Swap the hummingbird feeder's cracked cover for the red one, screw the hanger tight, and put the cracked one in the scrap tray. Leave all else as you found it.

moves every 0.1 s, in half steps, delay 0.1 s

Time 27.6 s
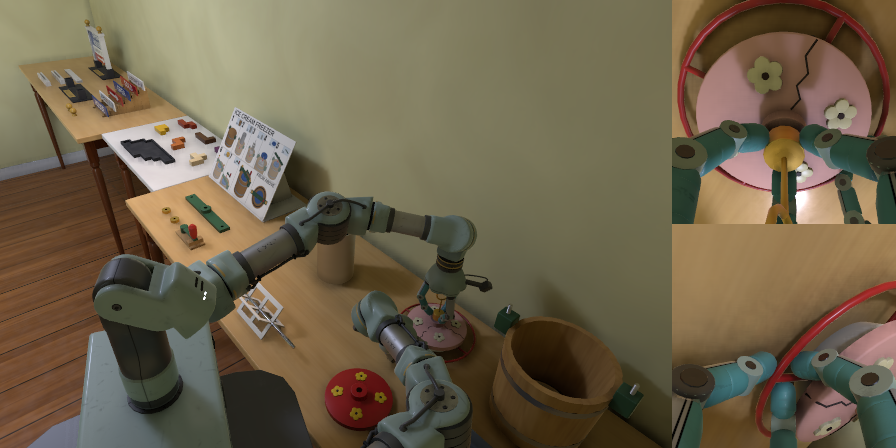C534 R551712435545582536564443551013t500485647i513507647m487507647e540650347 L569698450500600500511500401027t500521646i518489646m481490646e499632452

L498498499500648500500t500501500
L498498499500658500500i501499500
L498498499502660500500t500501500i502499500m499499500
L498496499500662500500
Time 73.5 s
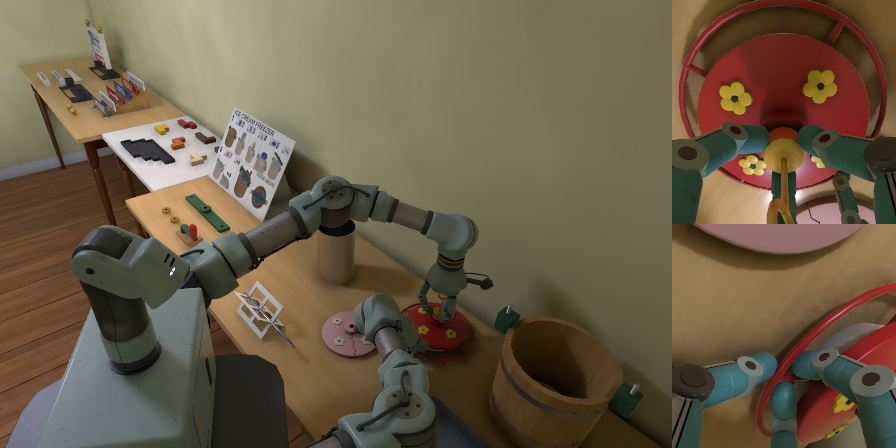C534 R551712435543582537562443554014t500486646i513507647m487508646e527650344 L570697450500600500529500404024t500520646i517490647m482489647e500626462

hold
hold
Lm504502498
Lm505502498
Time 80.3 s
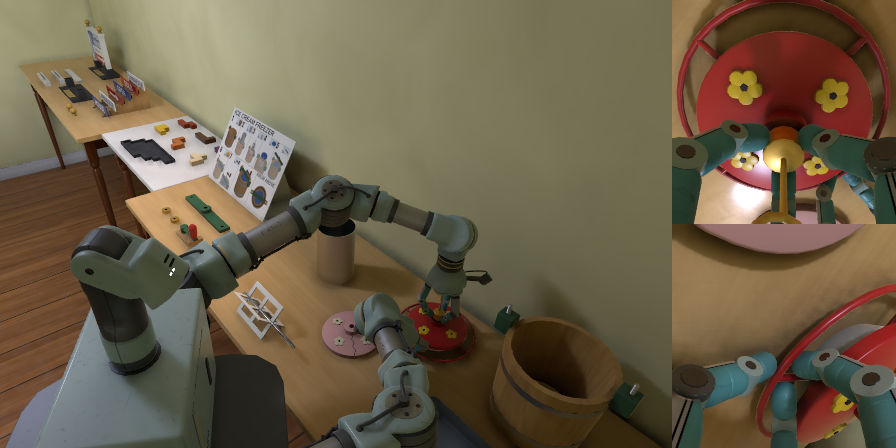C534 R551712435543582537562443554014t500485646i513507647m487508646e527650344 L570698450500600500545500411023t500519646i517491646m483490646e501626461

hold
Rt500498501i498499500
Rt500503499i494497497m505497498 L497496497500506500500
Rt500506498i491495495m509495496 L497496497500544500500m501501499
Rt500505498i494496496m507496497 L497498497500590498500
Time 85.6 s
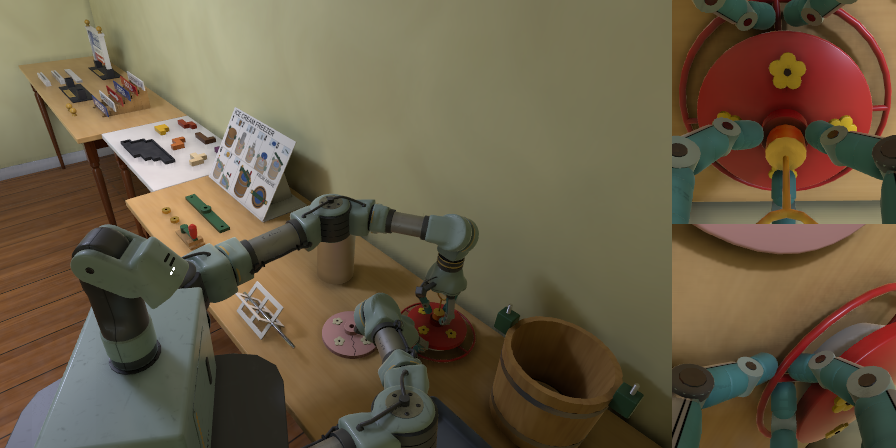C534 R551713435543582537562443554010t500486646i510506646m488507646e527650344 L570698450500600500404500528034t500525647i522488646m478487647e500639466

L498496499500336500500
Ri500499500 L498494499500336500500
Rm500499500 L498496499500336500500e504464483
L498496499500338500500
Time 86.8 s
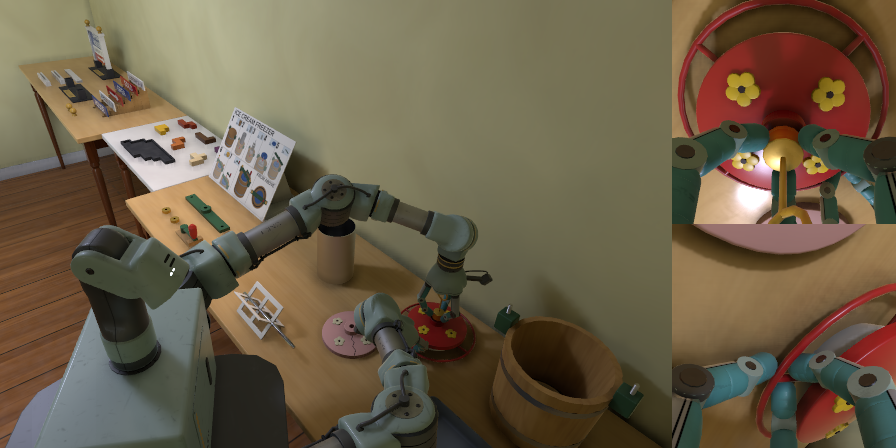C534 R551713435543582537562443554011t500486646i510506646m488507646e527650344 L570698450500600500545500410024t500519646i517491646m482490646e501625461

Lt500497498i494502497m506503497
Lm506504497
L497496497500506500500t500496498i492503497m507504497
L497496497500544500500t500494498i491503496m508505496
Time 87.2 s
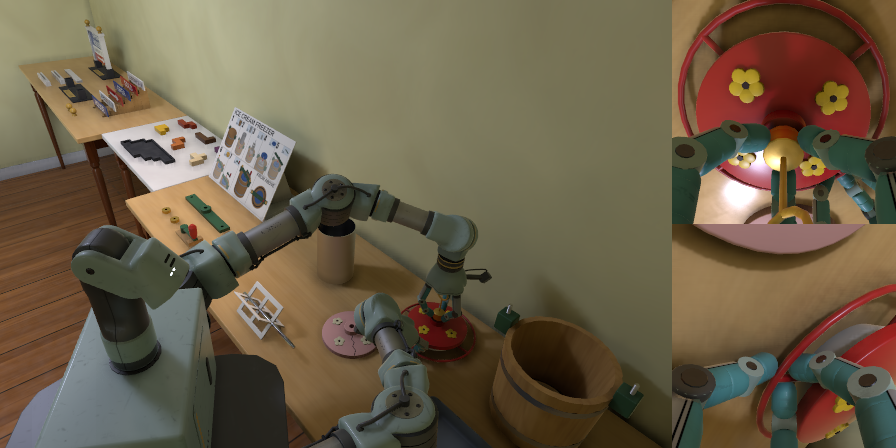C534 R551713435543582537562443554011t500486646i510506646m488507646e527650344 L570698450500600500549500413023t500519645i517491645m483490646e501625461

Ri501499500 L497496497500590500500t500493497i490504495m509506495
L495496497500628500500
L496496499500650500500i491505496
Rt500499500 L496494499500658500500i490505495m510505495e502532508
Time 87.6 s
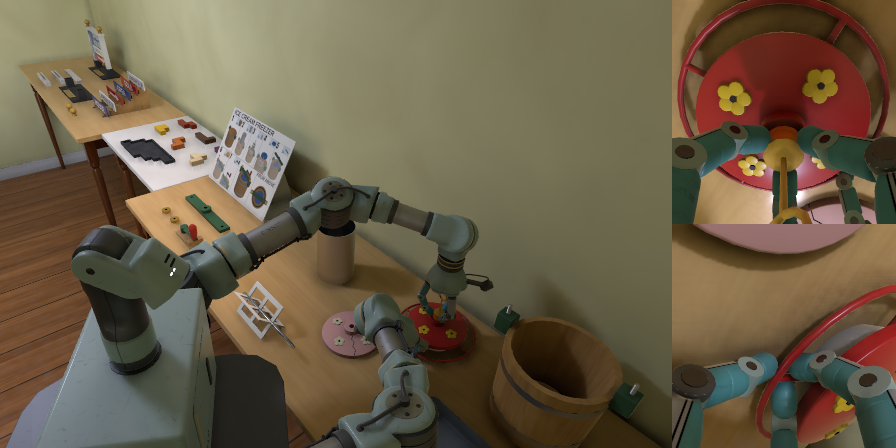C534 R551713435543582537562443554011t500486646i511506646m488507646e527650344 L570698450500600500510500400023t500519645i517490645m482491645e501627462

L498496499500660500500t500492496i488506494m513506494
L498494499500662500500t500491496i487507493m514507493
Rm499500500 L497496497500662500500t500490495i486508492m515508492
L498494499500662500500
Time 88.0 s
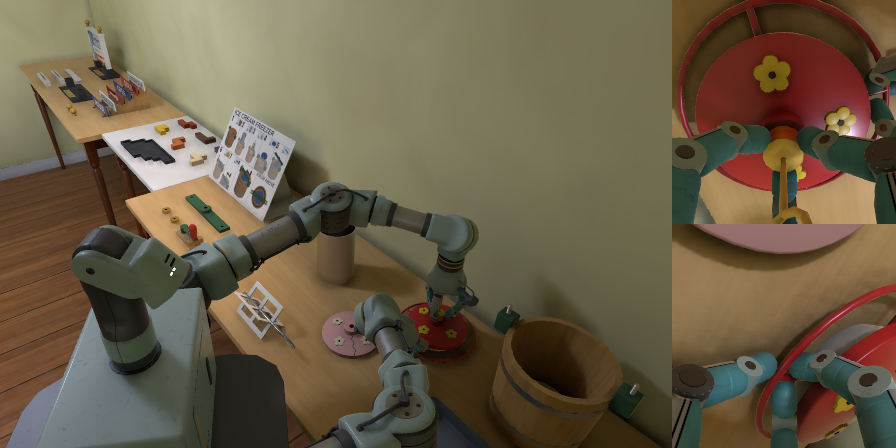C534 R551713435543582537562443554011t500486646i511506646m488507646e527650344 L570698450500600500435500424022t500519645i517491645m483490645e500632464

L498496499500662500500i486508493
Ri499500500 L498494499500662500500
Rt500501500m501499500 L498496499500662500500
L498494499500662500500
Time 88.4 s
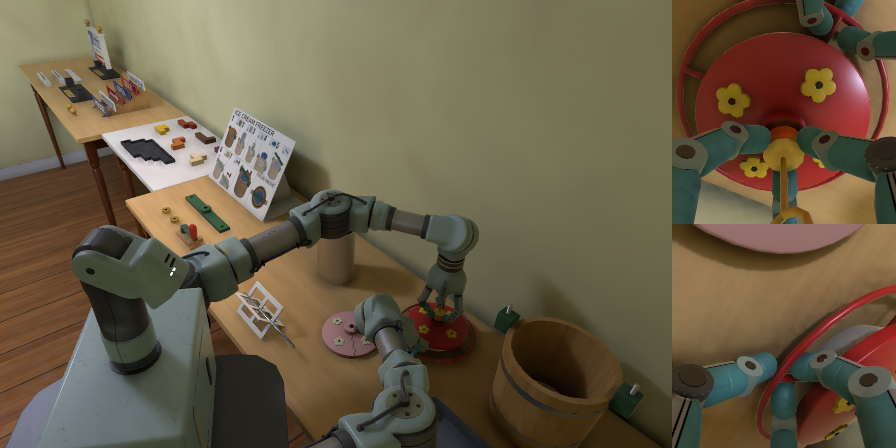C534 R551713435543582537562443554012t500486646i511507646m488507646e527650344 L570698450500600500400500496022t500519645i517491645m483491645e500637465

L498494499500662500500
Ri500499500 L497494497500662500500
L497496497500662500500
Rt500499500i502500500m499501500 L497496497500662500500
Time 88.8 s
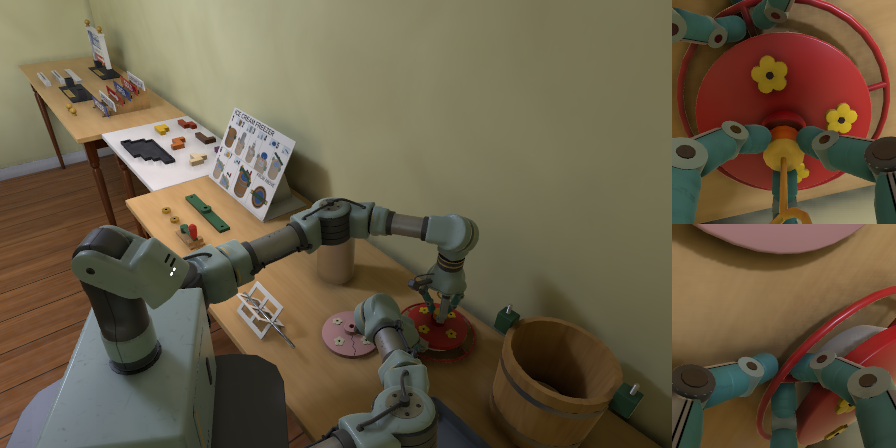C534 R551713435543582537562443554011t500487646i511507647m488507647e527650344 L570698450500600500429500570022t500518645i517491645m483491645e501642466

L497496497500662500500
L498496499500662500500
L498496499500662500500e506526490
Rt500499501 L498496499500662498500
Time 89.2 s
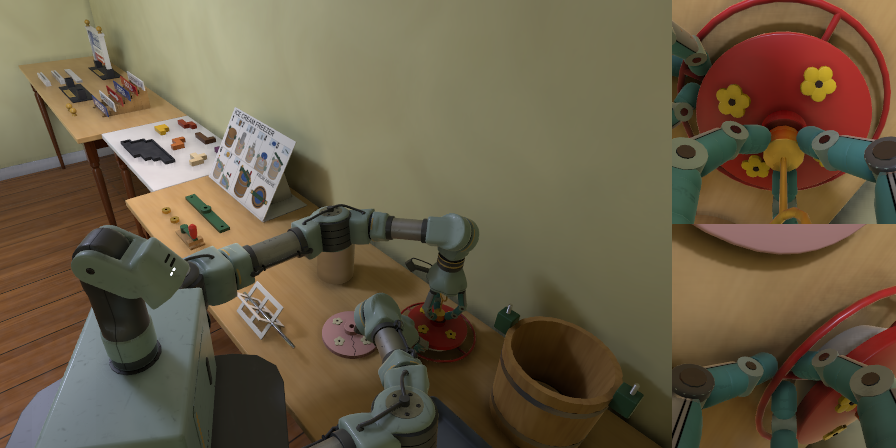C534 R551713435543582537562443554013t500486646i513507647m488507647e527650344 L570698450500600500503500600022t500518645i517491645m483491645e501647466

L498494499501662498500m515507493
L497494497501662498500
L495494497502664500500
Ri499500500 L497494497502664500500
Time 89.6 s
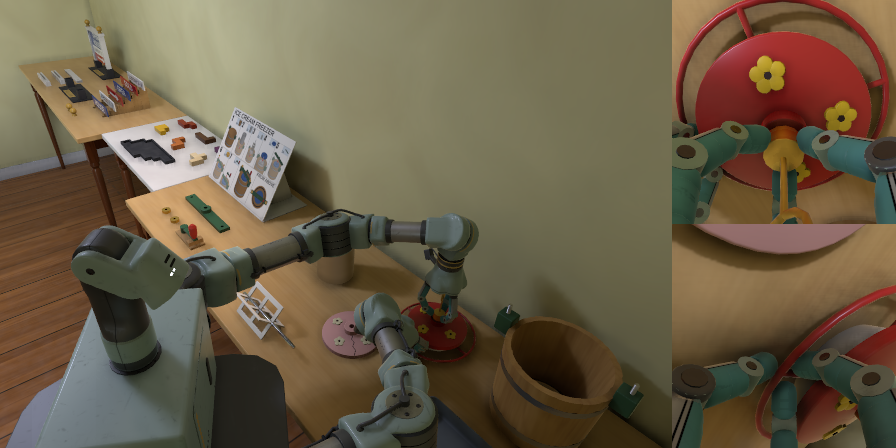C534 R551713435543582537562443554013t500486646i513507647m487507647e527650344 L570698450500600500581500558022t500518645i517491645m483491645e502652465

L496496499500662500500
L498496499500662500500
L498496499500654500500t500493497i489506495m511505495
Rt500498501 L497496497502618500500t500498499i496502498m504502498
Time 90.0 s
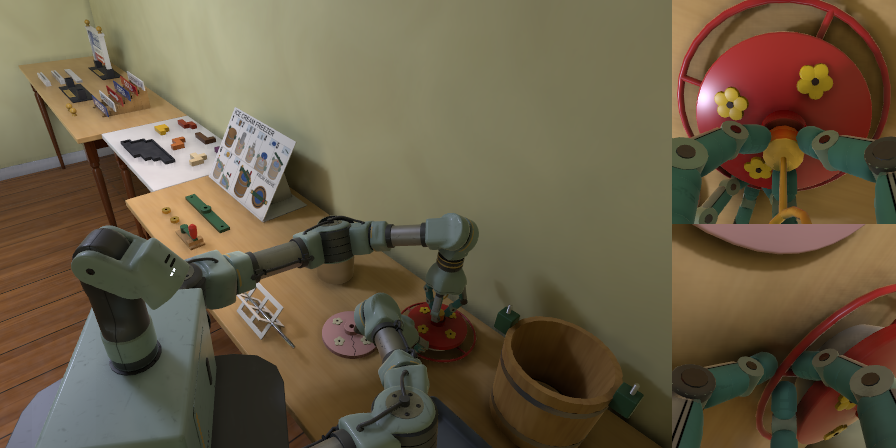C534 R551713435543582537562443554013t500486647i513508647m487507647e527650344 L570698450500600500600500490022t500518645i517491645m483491645e502655464

L497494497502568500500t500501500i501500500m499500500
L496494499502492500500t500502500i502499500m498499500
L496494499500426500500t500502500i502499500m498498500
L498496499500376500500
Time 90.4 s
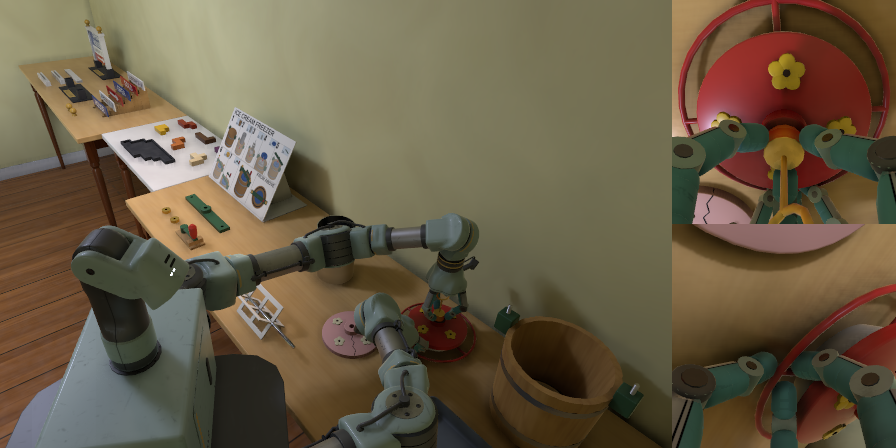C534 R551712435543582537562443554013t500486647i513507647m487507647e527650344 L570697450500600500591500458026t500521645i519490646m481490646e503658463

L498496499500350500500m499499500
L498496499500342500500
L497496497500338500500t500501500i501499500m499499500
L497496497500338498500t500503501i502498501
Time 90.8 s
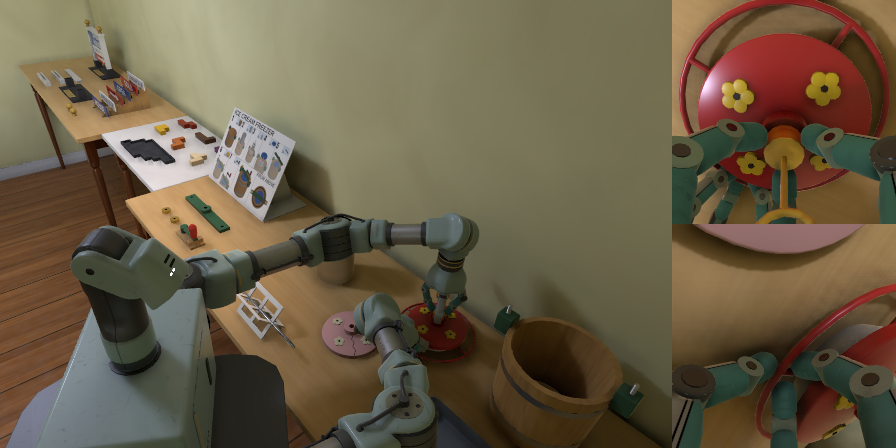C534 R551712435543582537562443554013t500486647i513507647m487507647e527650344 L570697450500600500596500529029t500522645i519490646m480489646e502654464

L497498497500338500500m498499501
L498496499500338500500i502498501
L498496499500338500500t500501500
Rt500497501 L498496499500336500500t500501500
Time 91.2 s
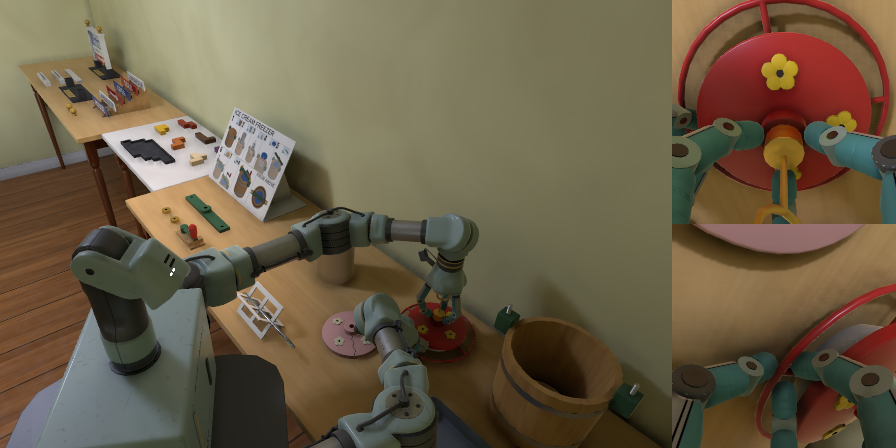C534 R551712435543582537562443554013t500486647i513507647m487507647e527650344 L570697450500600500544500590033t500524646i521488647m478488646e501649465

Rt500497500 L498496499500336500500
L497496497500336500500
L497496497500338500500
Rt500498501 L497496497500338500500
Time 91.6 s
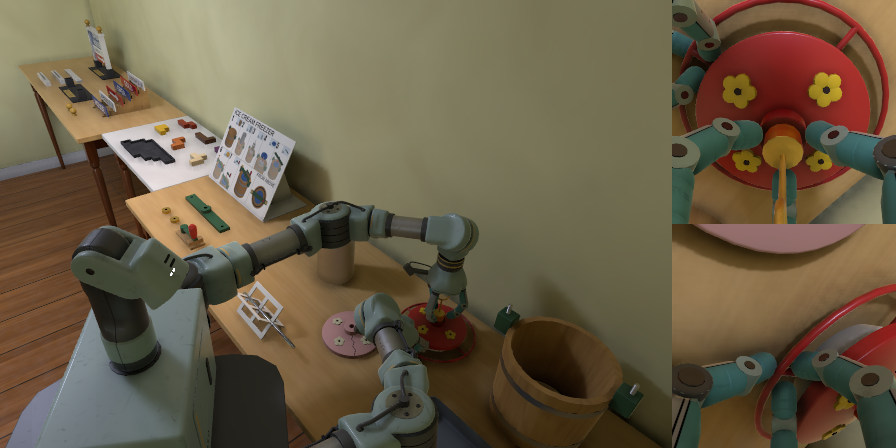C534 R551713435543582537562443554014t500485646i513507647m487507647e527650344 L570697450500600500464500593034t500525646i522487647m478488647e501644466

L498496499500338500500
L498496499500338500500
L498496499500336500500
L497496497500336500500
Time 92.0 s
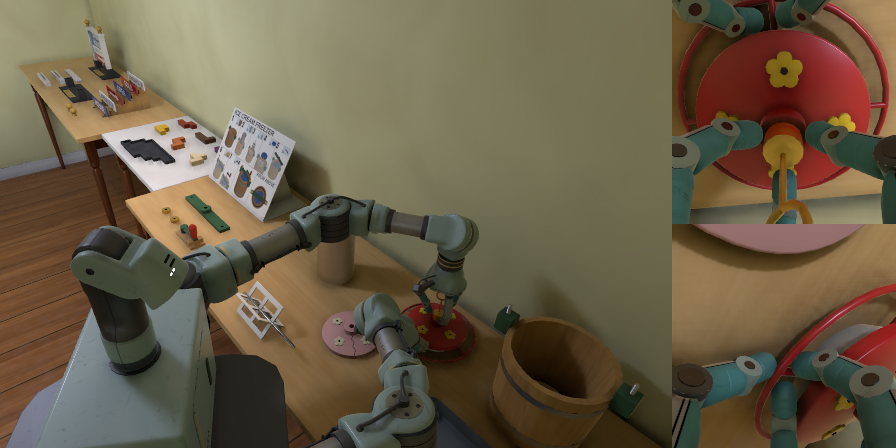C534 R551713435543582537562443554013t500485646i513507647m487507647e527650344 L570697450500600500407500538034t500525646i522487647m478488647e500640466

Rt500498502 L497496497500336500500
L498496499500338500500
L498498499500338500500
L498498499500338500500
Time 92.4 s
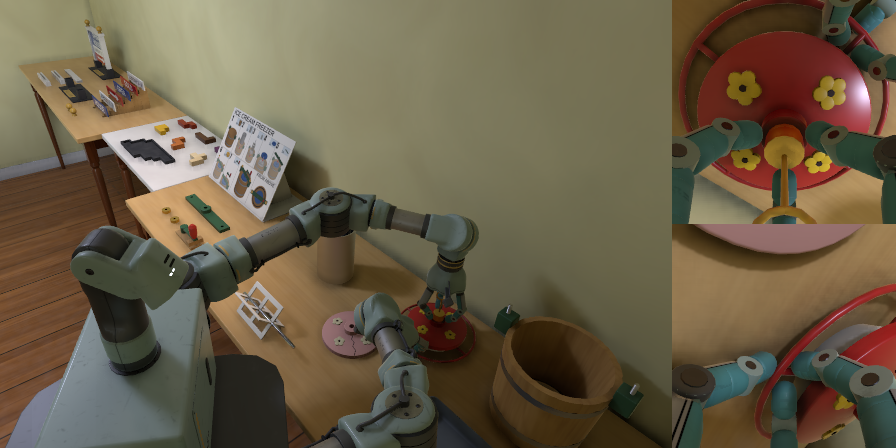C534 R551712435543582537562443554013t500486647i513507647m487507647e527650344 L570697450500600500410500457034t500525646i522487647m478488647e500636465

L498498499500338500500
L498496499500336500500e506468482
L498496499500336500500t500497500i496502500m504502500
L498496499500336500500t500496500i496503500
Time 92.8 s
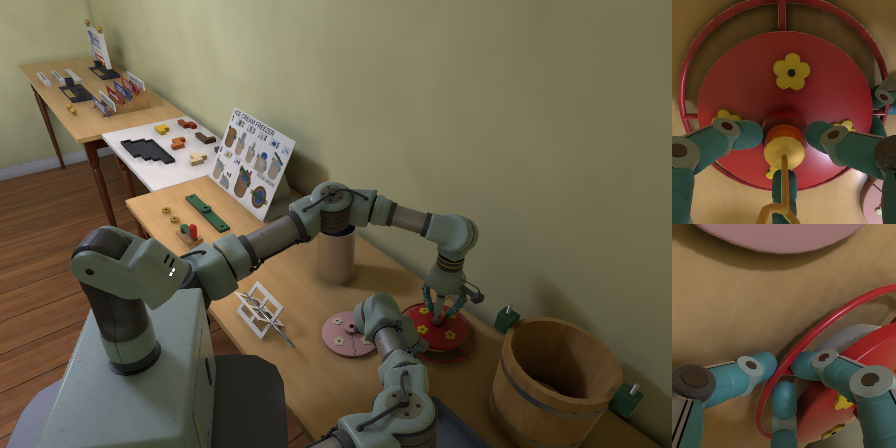C534 R551712435543582537562443554013t500486647i513507647m487507647e527650344 L569698450500600500470500405034t500525646i522487647m478488647e500631464

L498496499502346500500t500496500i496503500m504502500
Rt500498500 L498496499502384500500t500499500i497502499m503501499
L498496499502428500500t500494498i491505496m509505496
Lt500489496i486508493m514508493
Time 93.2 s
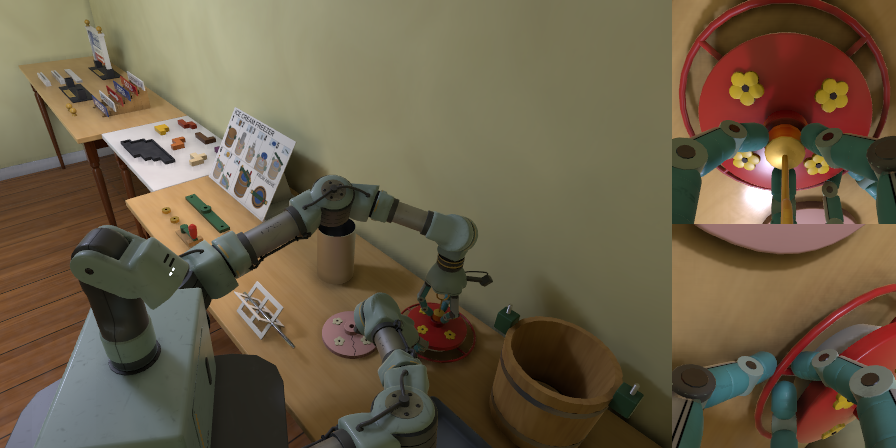C534 R551712435543582537562443554013t500485647i512507647m487507647e527650344 L570697450500600500541500409026t500522646i518490647m482489646e501626462

Lt500491497i489506495m511507495
Rt500498501 Li490505495
Lt500493497i491505496m508506496
Lt500496498i494503497m506505497
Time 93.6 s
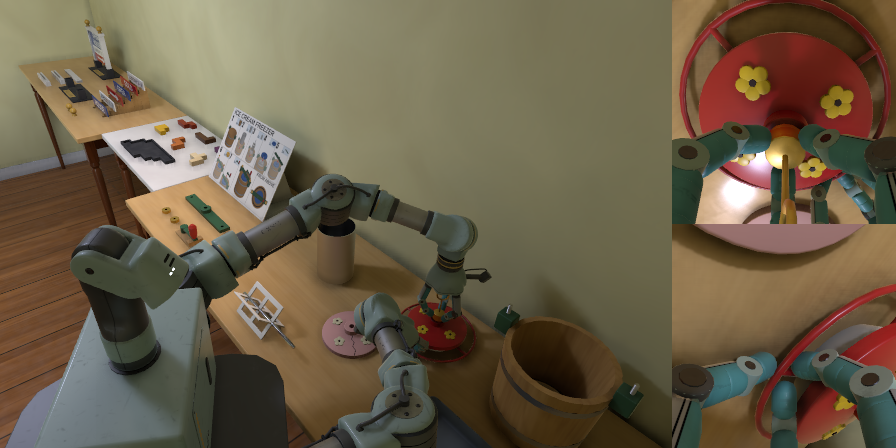C534 R551712435543582537562443554013t500485646i512507647m487507647e527650344 L570697450500600500550500413023t500520646i516491646m484490646e501625461

L497496497500508500500i495503498m505504498
L497496497500546500500m504504498
L497496497500590500500
L498496499500628500500m505504497e504532507
L498496499500650500500
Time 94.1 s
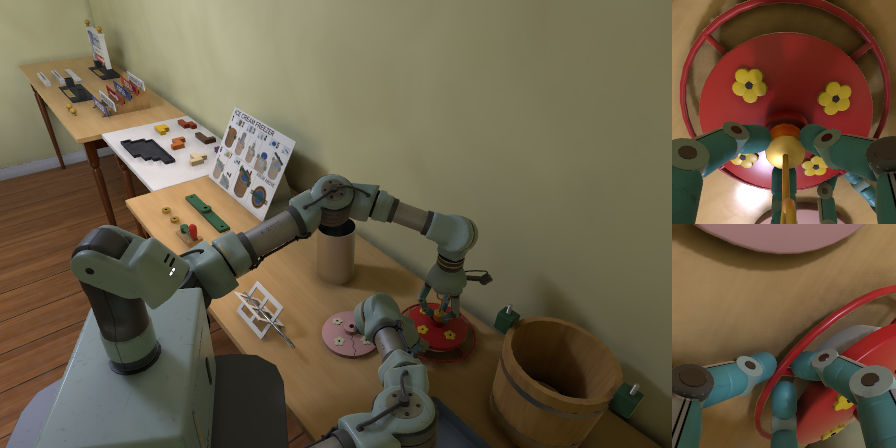C534 R551712435543582537562443554013t500485646i512507647m487507647e527650344 L570697450500600500528500404024t500521646i517491646m483490646e500627462

L498496499500658500500t500495498i494504497m506504497
L498496499500660500500t500493497i492505496m508505496
L498496499500662500500t500492497i491506496m509506496
L498496499500662500500i491506495m510507495
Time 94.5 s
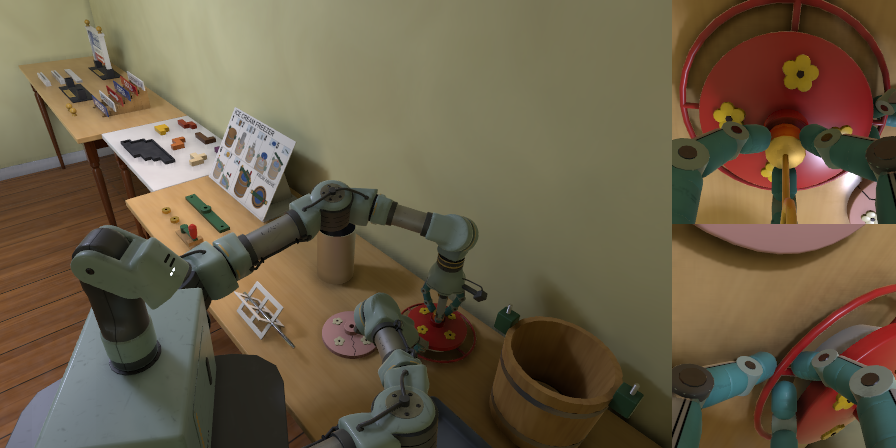C534 R551712435543582537562443554013t500485646i512507647m487507647e527650344 L570697450500600500461500408023t500521646i516491646m483490646e500631464

Rt500498502 L498496499500662500500e504534501
L496496499500662500500
L496496499500662500500m509506496
Rt500498501 L497496497500662500500
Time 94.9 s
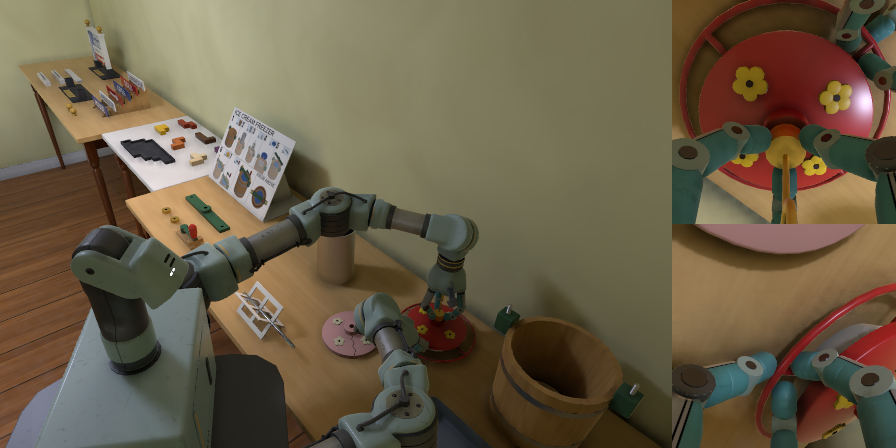C534 R551712435543582537562443554013t500486647i512507647m487507647e527650344 L570698450500600500406500466023t500520646i516491646m483491646e500636465

L497496497500662500500
L497496497500662500500i492505496
L498496499500662500500
Rt500498500 L498496499500662498500t500493497i493505497m508505496
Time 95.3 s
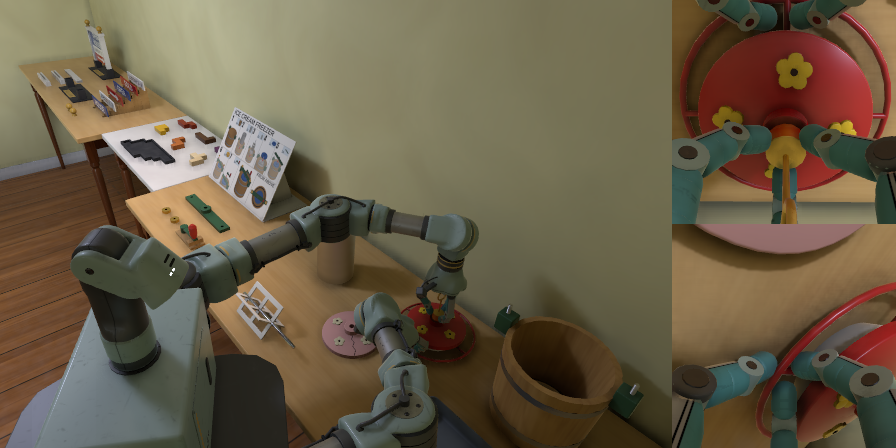C534 R551712435543582537562443554013t500486647i512507647m487507647e527650344 L570697450500600500411500545023t500520646i516491646m483491646e501641466

L498496499500662498500
L498496499500664498500
L498496499502664500500
L497496497502664500500
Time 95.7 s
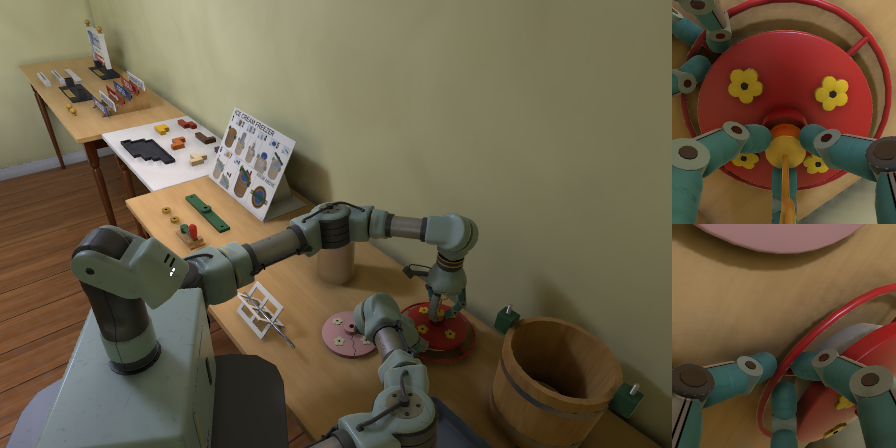C534 R551712435543582537562443554013t500485646i512508647m487507647e527650344 L569698450500600500472500596023t500520646i516491646m483491646e501646466

L497496497502662500500
Ri500499500 L497496497500662500500
L498496499500662500500
L498496499500662500500t500494497i494505496
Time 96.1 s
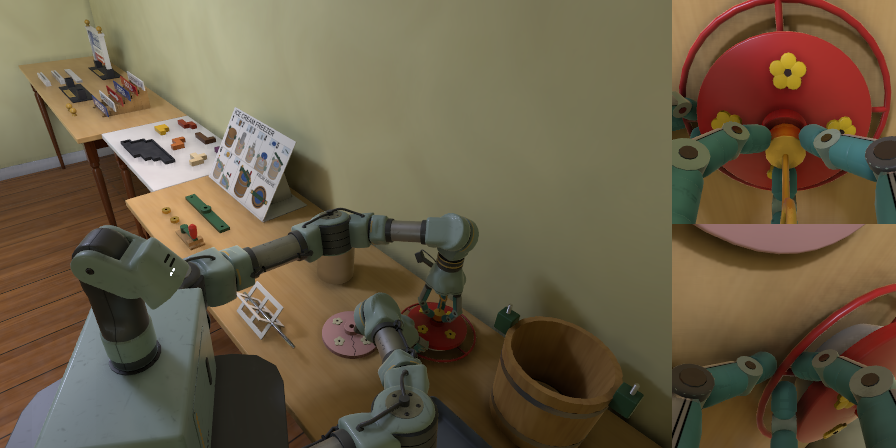C534 R551712435543582537562443554013t500485646i512508647m487507647e527650344 L569698450500600500552500586023t500520646i516491646m483491646e501650465

L498496499500662500500m507505496
Ri500499499 L498496499500662498500
L497496497500662498500t500492497i492506496m509506496
L498496499501656498500t500493498i493505497m508505497
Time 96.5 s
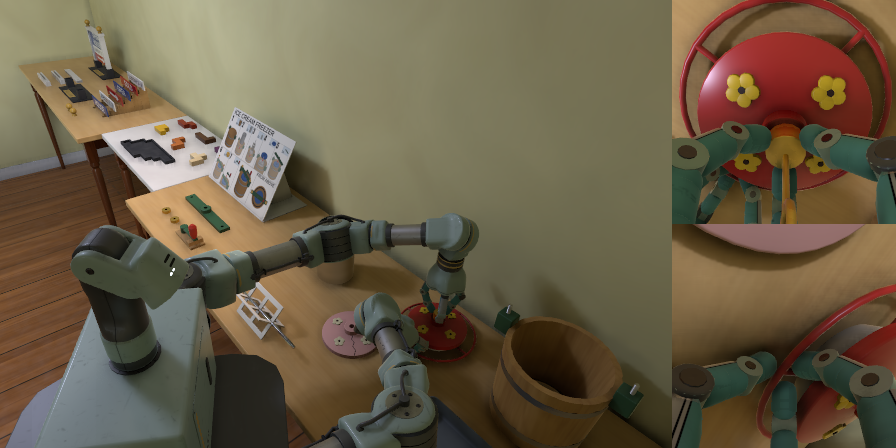C534 R551712435543582537562443554013t500485646i513508647m487507647e527650344 L570698450500600500598500521023t500521646i517491646m483491646e502655464

L498494499502618500500t500498499i498502499m503502499
L498496499502568500500t500501500i501500500m499500500
L498496499500492500500t500502500i502499500m498499500
L497496497500428500500t500503500i503498500m498498500
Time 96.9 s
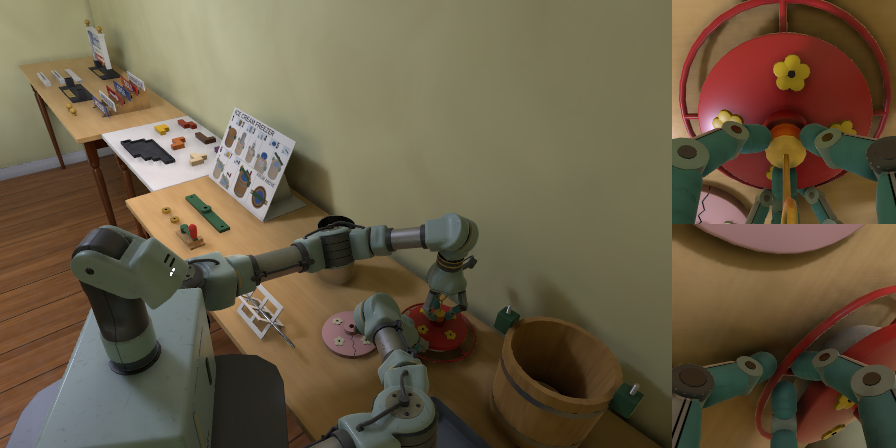C534 R551712435543582537562443554013t500485646i513507646m487507647e527650344 L570698450500600500590500456025t500522646i517491646m482490646e503658462

Ri500499500 L497496497500382500500i502499500
Rt500498501 L497496497500358500500t500501500
L498498499500350500500i502499500m498499500
L498496499500346500500t500501500i502498500m498499500
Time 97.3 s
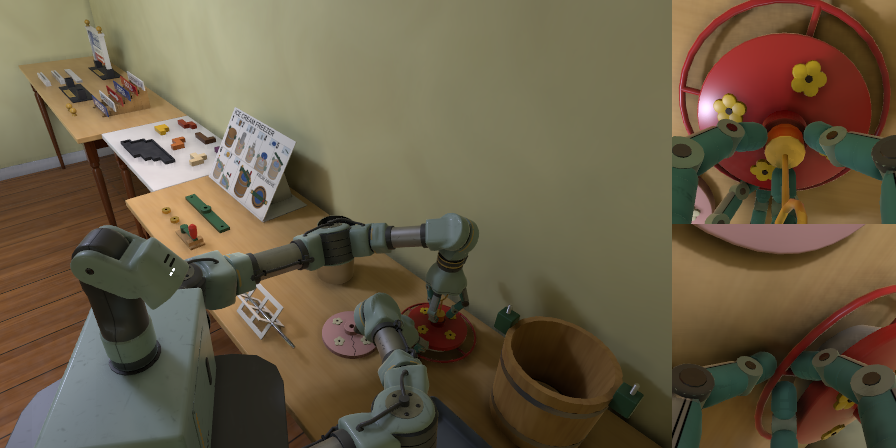C534 R551712435543582537562443554013t500485646i513507646m487507647e527650344 L570698450500600500600500497030t500524646i519489646m481489647e502656463

L498498499500346500500m498499500
L498496499500344500500
L498498499500344500500
L498496499500344500500
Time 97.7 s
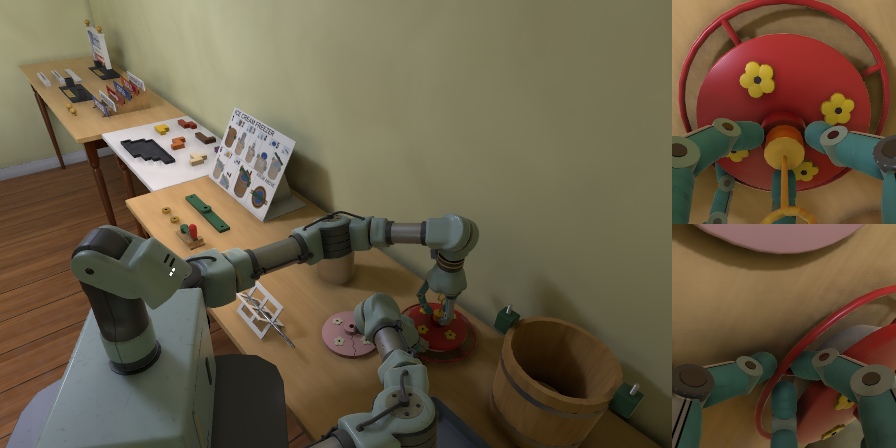C534 R551712435543582537562443554013t500485646i513507646m487507647e527650344 L570698450500600500574500568033t500525646i521488646m479488647e502651465

L498498499500344500500
L497496497500346500500
L497498497500346500500
L497496497500346500500
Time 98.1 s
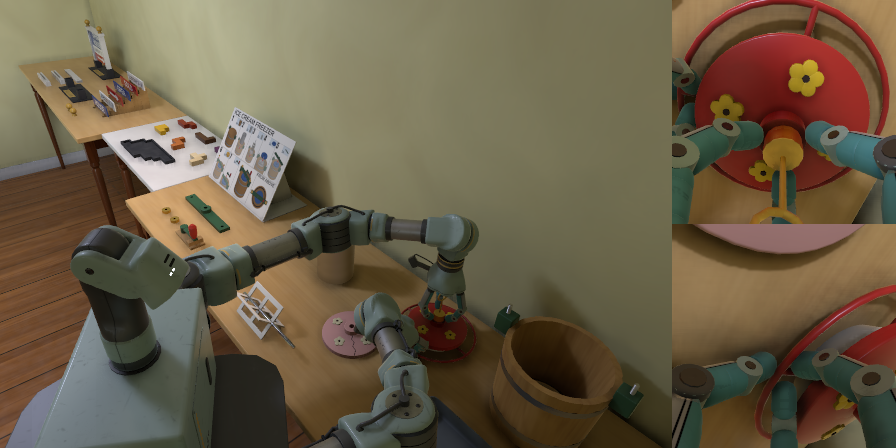C534 R551712435543582537562443554013t500485646i513507646m487507647e527650344 L570698450500600500504500600034t500525646i521488646m478487647e501647466

Ri499500501 L498498499500344500500
L498496499500344500500
L498498499500344500500
L498496499500344500500
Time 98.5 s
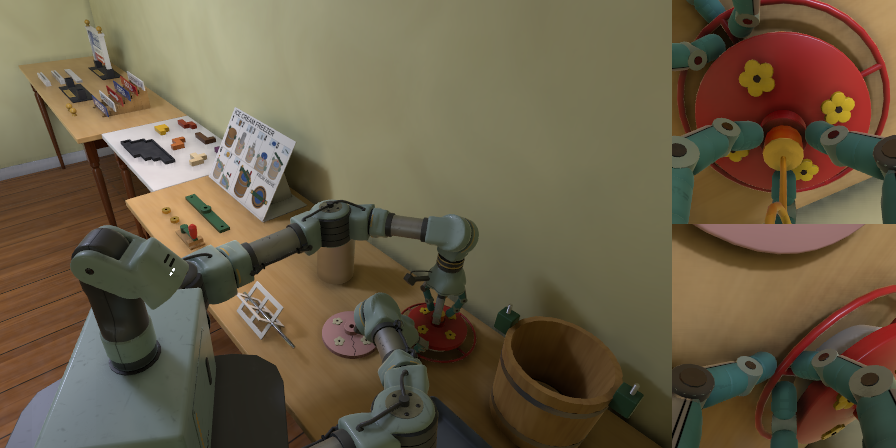C534 R551712435543582537562443554013t500485646i513507647m487507647e527650344 L570698450500600500432500574034t500525646i521488646m478487647e501643466

L497498497500344500500
Ri500500499 L497496497500344500500e504466489
Rt500499502 L497498497500346500500
L498496499500346500500
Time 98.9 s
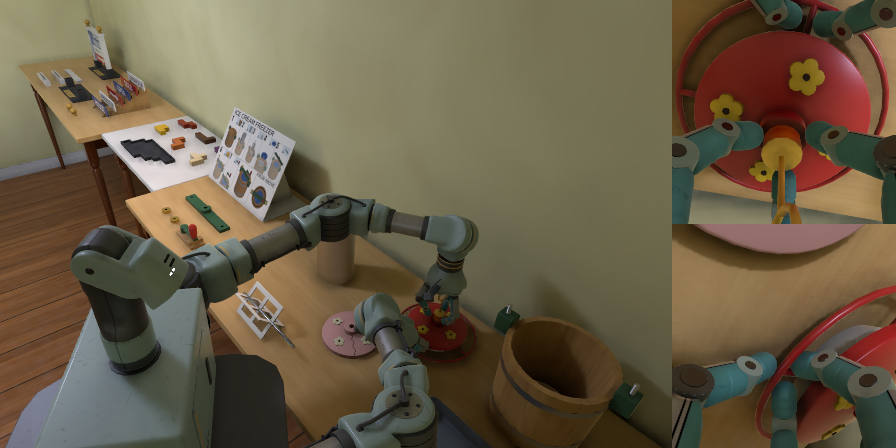C534 R551712435543582537562443554013t500485646i512507647m487507647e527650344 L570698450500600500400500504034t500525646i521488646m478487647e500639466

L498496499500346500500
Rt500498501 L498496500500344500500
L498498499500344500500
Rt500497500 L498498499500344500500t500497500i498502500m504502500
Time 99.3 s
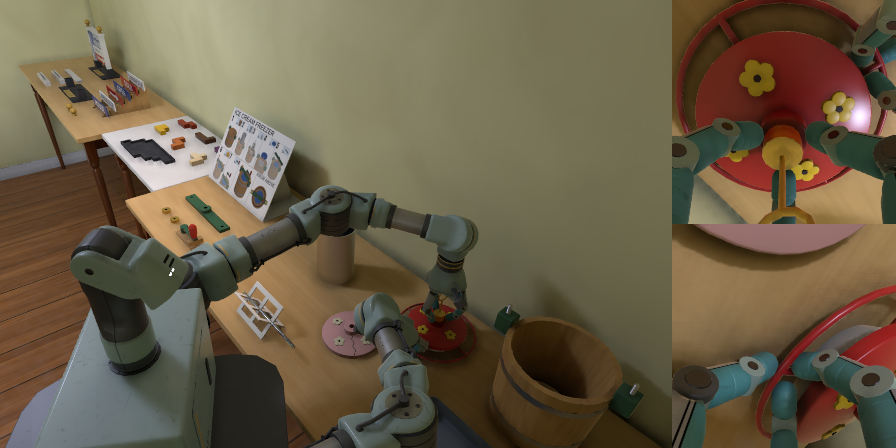C534 R551712435543582537562443554013t500486647i512508647m487507647e527650344 L569698450500600500426500432034t500525646i521488646m478487647e500633464

L498498499500344500500t500496500i497502500
L498496499500352500500m504503500
L498496499502388500500t500496501i497502501m503502500
Lt500498499i497502499m504502498
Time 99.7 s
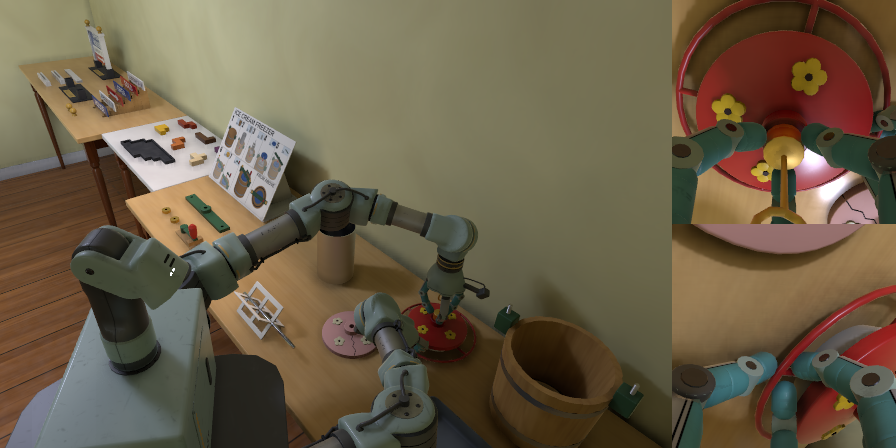C534 R551712435543582537562443554013t500486647i512508647m487507647e527650344 L570698450500600500496500400027t500522646i519489646m482489647e500629463

Lt500490495i487507493m513508492
Lt500483491i479511487m521513486
L497496497500496500500t500485493i481510489m519512489
Lt500484492i480511488m520513488
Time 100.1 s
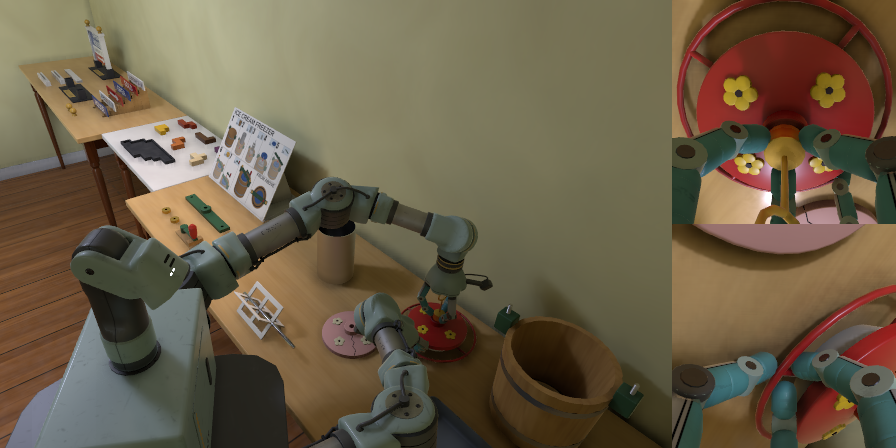C534 R551712435543582537562443554013t500486647i512508647m487507647e527650344 L570698450500600500525500403022t500520646i517491645m485491645e500628462

Lt500483491m521513487
Lm520513487
hold
Rt500497501
hold
Li479512488m520514487
L499494496
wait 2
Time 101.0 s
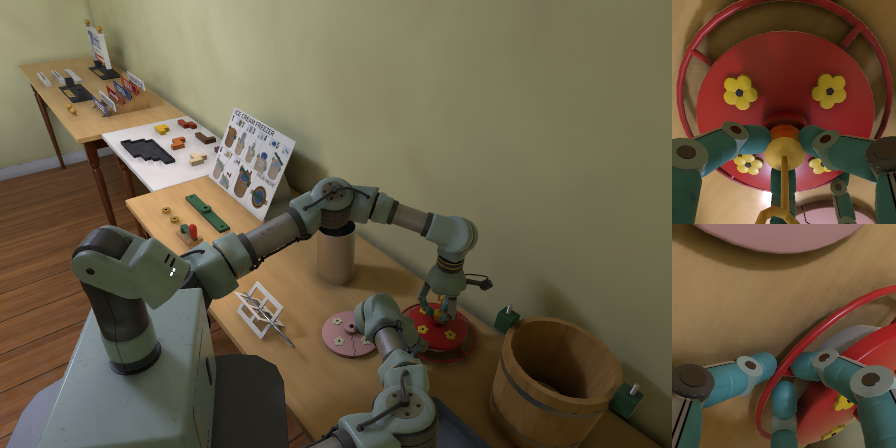C534 R551712435543582537562443554013t500485646i512507647m487507647e527650344 L570698450500600500525500403021t500519645i516491645m485491645e501627462

L498494499
hold
Li480511488
L498494499500524498500
L497494497500564498500t500484492i481511488m519514488e506510499
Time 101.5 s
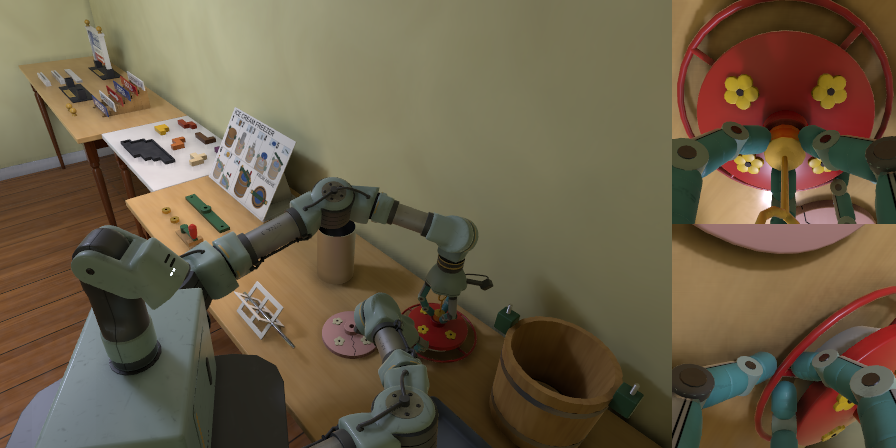C534 R551712435543582537562443554013t500485646i512508647m487507647e527650344 L570698450500600500525500403021t500519645i516491645m485491645e501627462

L497494497500606500500
L496496499500634500500
L496496499500646500500
L496496499500652500500
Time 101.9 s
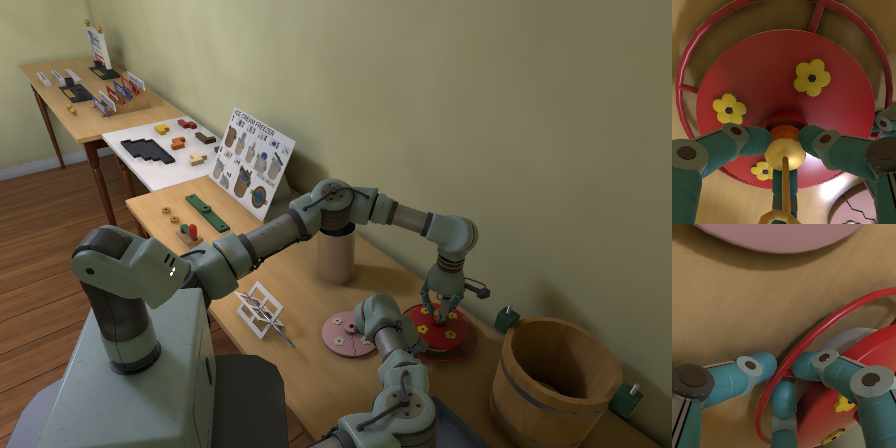C534 R551712435543582537562443554013t500485646i512508647m487507647e527650344 L570698450500600500477500403021t500520645i515490645m484492645e500629463

L498496499500654500500i483512489m520513487
L497496497502654500500
L498496499500654500500
L498496499500654500500
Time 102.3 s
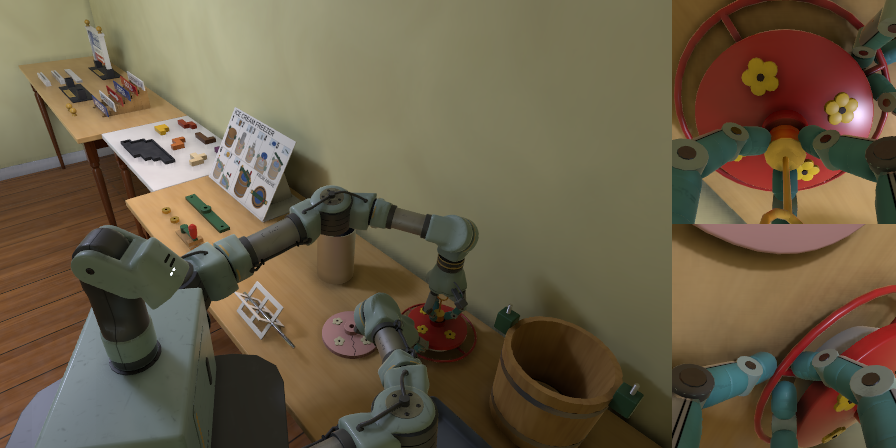C534 R551712435543582537562443554013t500486646i513507647m487507647e527650344 L570698450500600500415500447021t500520645i515490645m484492645e500634465

L498496499500654500500
L498496499500654500500
L497494497500654500500
L497496497500654500500
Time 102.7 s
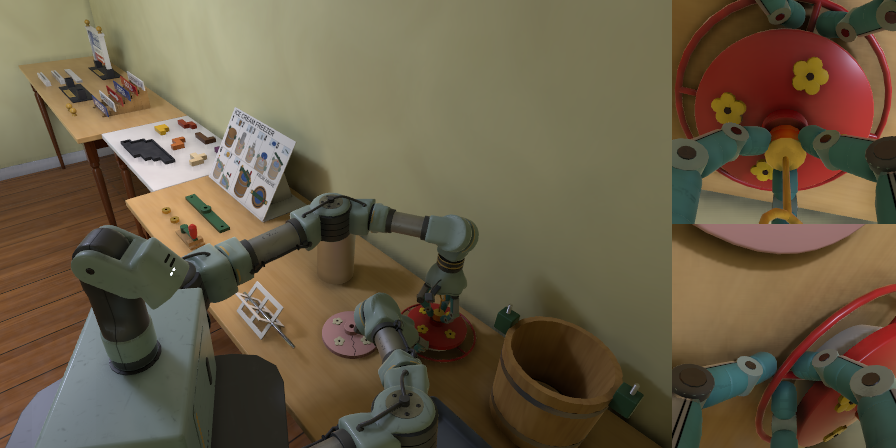C534 R551712435543582537562443554013t500486646i513507647m487507647e527650344 L570698450500600500402500521021t500520645i515491645m484492645e500639466

Rt500497502 L497494497500654500500
L498496499500654500500e508526492
L498496499500654500500t500483492i483513489
L498494499500654500500
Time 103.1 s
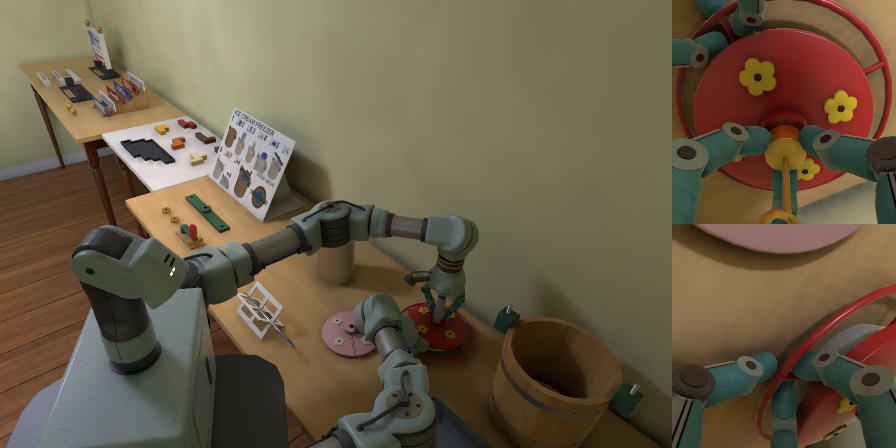C534 R551712435543582537562443554013t500486647i513507647m487507647e527650344 L570698450500600500445500584021t500520645i515491645m484492645e501644466

L497496497500654500500
Rt500497501 L497496497500654500500
L498496499501654498500i484512490m520512488
L498494499501654498500
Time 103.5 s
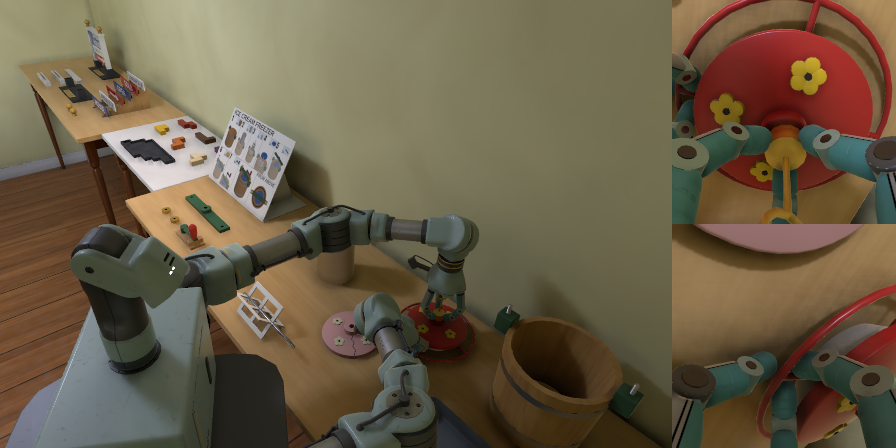C534 R551712435543582537562443554013t500486647i513507647m487507647e527650344 L570698450500600500520500598021t500520646i516491645m484492645e501647465

Rt500497501 L498496499500638498500
L498496499500610500500
L498498499500582500500
L498498499502562500500
